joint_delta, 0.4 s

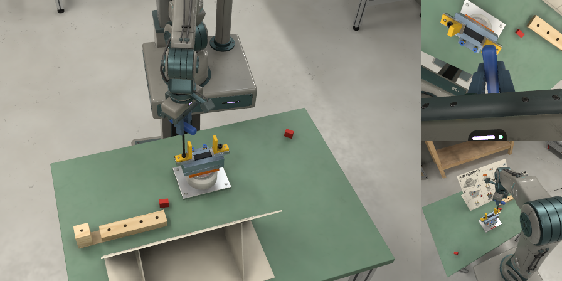R joints -20 5 -32 118 3 58 125, 435 -67 252, 0 1 -100, 67 -75 -1, 17. Torso joints 505. Base. Camera 1357 -195 1292, -63 14 -76, 19 98 3

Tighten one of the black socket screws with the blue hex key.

R504499504501499499458483
